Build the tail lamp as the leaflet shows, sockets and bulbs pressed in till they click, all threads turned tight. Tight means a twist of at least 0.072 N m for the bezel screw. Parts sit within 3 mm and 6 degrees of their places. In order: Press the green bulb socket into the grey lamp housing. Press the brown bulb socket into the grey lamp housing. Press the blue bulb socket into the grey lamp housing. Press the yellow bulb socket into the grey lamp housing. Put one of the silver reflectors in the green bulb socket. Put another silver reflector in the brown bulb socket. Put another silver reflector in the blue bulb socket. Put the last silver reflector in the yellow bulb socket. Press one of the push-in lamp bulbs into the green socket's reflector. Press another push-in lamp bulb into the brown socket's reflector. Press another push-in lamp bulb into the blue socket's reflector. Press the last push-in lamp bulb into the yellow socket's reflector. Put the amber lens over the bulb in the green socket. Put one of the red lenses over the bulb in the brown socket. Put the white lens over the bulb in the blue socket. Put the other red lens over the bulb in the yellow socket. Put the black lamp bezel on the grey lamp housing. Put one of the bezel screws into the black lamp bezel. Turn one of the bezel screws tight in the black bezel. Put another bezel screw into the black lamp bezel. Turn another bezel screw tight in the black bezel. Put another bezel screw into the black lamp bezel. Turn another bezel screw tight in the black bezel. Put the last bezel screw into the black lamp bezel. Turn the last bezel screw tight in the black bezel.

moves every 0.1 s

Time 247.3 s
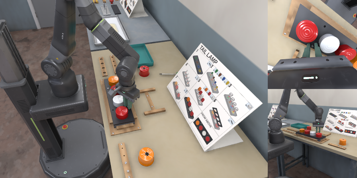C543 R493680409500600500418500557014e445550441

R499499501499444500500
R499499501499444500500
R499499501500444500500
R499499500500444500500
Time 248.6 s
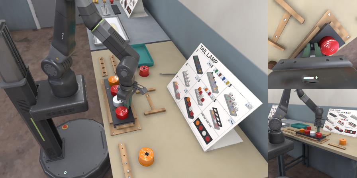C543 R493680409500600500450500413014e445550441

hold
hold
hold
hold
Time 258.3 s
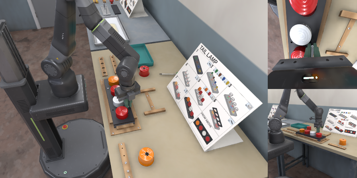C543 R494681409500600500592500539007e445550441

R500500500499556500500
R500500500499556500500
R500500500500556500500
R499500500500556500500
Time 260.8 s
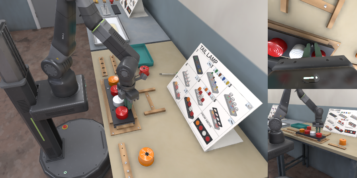C543 R494681409500600499569500427014e445550441

R499499501500444500500
R499499501500444500500
R499499501500444500500
R500500500500444500500
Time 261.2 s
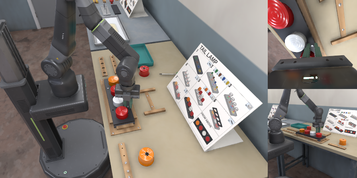C543 R494681409500600500600500502014e445550441

R500500500500444500500
R499500500500444500500
R499499501500444501500
R499499501500444501500
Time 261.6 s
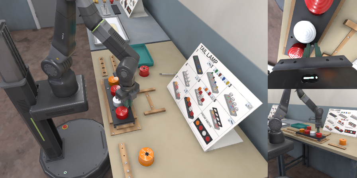C543 R494681409500600500565500576014e445550441

R499500501500444500500
R499500500500444500500
R499499500500444500500
R500499501500444500500
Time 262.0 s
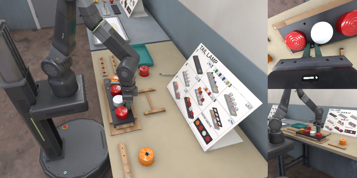C543 R494681409500600500487500599014e445550441

R499499501500444500500
R499500501500444500500
R499500500500444500500
R500499500500444500500
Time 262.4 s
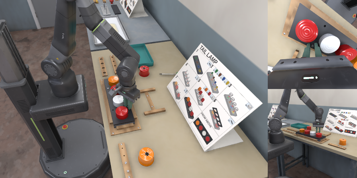C543 R494681409500600500418500557014e445550441

R500499501500444499500
R499499501500444499500
R499500501500444500500
R499500500500444500500
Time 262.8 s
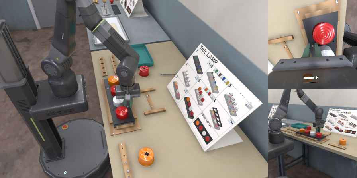C543 R494681409500600500403500477014e445550441

R499499500500444500500
R499499501500444500500
R499499501500456500500
R499500501500479500500
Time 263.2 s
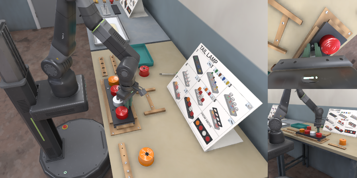C543 R494681409500600500446500416014e445550441

hold
hold
R500499500500500499500
hold
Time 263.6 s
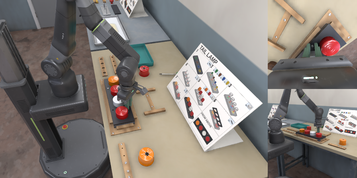C543 R494681409500600500450500413014e445550441

hold
R499500501499500500485
hold
R499499501500500500500
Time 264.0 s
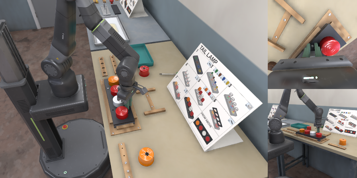C543 R494681409500600499450500413014e445550441

hold
hold
hold
R499499500500512500500
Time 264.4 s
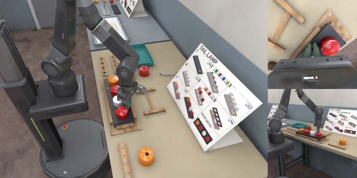C543 R494681409500600500448500414007e445550441

R499499500500535500500
R499499500500551500500
R500499501500555500500
R500499501500556500500
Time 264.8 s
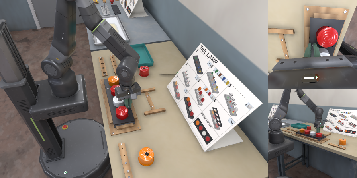C543 R494681409500600500404500471007e445550441

R500499501500556500500
R499500500500556500500
R499500500500556500500
R499500500500556500500
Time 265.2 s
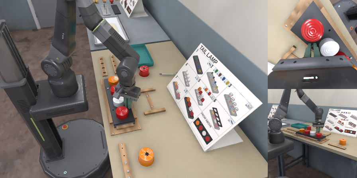C543 R494681409500600500414500552007e445550441

R500500500500556500500
R500500500500556500500
R500500500500556500500
R500500500500556500500
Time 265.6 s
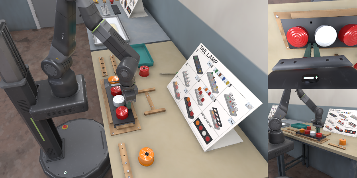C543 R494681409500600500481500598007e445550441

R500500500500556500500
R500500500500556500500
R500500500500556500500
R500500500500556500500
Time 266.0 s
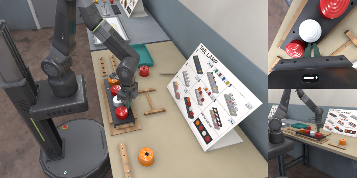C543 R494681409500600500560500580007e445550441

R500500500500556500500
R499500500499556500500
R499500499499556500500
R499500499500556500500
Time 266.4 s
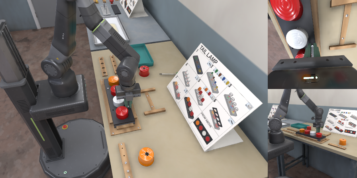C543 R494681409500600500600500509007e445550441

R499500499500556499500
R499500500499556500500
R499500500499556500500
R499500500500556500500
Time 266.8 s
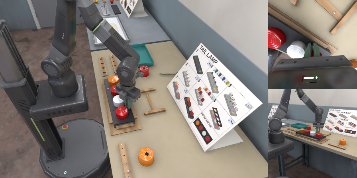C543 R494681409500600500573500432007e445550441

R499500500500556499500
R499500500500556500500
R499500500500556500500
R499500500500544500500
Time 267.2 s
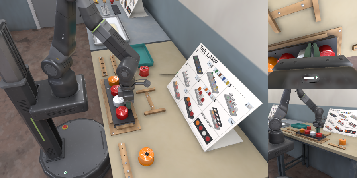C543 R494681409500600500501500400007e445550441

R499500500499522500500
hold
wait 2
R499500500500500500510
R499500500500500500507
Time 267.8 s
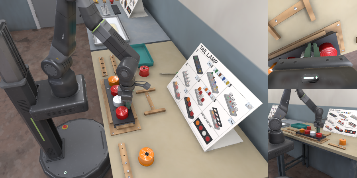C543 R494681409500600500490500401007e445550441

hold
hold
hold
hold
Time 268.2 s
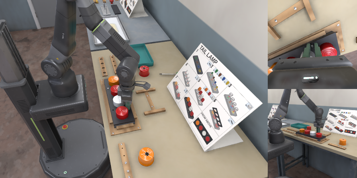C543 R494681409500600500490500401014e445550441

R499500500500487500500
R499499500500465500500
R499499501500450500500
R499499501500445500500
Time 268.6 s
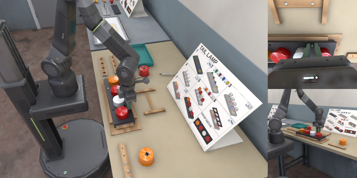C543 R494681409500600500543500410014e445550441

R499499501500444500500
R499499500500444500500
R500500500500444500500
R500500501500444500500
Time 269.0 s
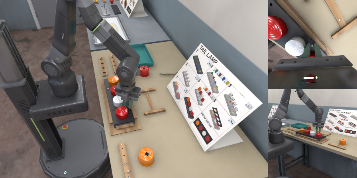C543 R494681409500600500596500471014e445550441

R499499501500444500500
R499499501500444500500
R499499500500444500500
R500500500500444500500
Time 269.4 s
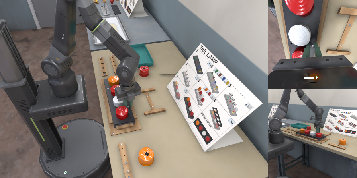C543 R494681409500600500586500552014e445550441

R499500501500444500500
R499500501500444500500
R499499501500444500500
R499499500500444500500
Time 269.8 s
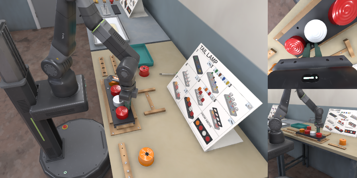C543 R494681409500600500529500596014e445550441

R499499500500444500500
R500499501500444500500
R500500501500444500500
R499500501500444500500
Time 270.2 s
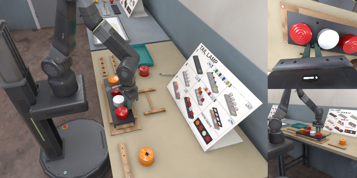C543 R494681409500600500440500580014e445550441

R499499500500444500500
R499499500500444500500
R499500500500444499500
R499500501500444499500
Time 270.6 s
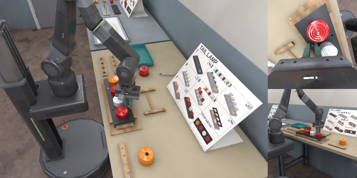C543 R494681409500600500400500509014e445550441

R499499501499444500500
R500499501499443500500
R500500501500444500500
R499500500500444500500
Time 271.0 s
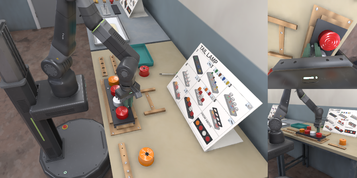C543 R494681409500600500427500432014e445550441

R499500500500456500500
R499500501500479500500
R499500501500495500500
hold
hold
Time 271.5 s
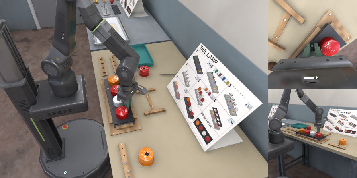C543 R494681409500600500450500413014e445550441

R499500500500500500485
hold
hold
hold
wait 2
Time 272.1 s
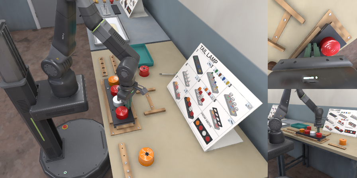C543 R494681409500600500450500413007e445550441

R499500500500513500500
R499500500500535500500
R499500500500550500500
R499500501500555500500
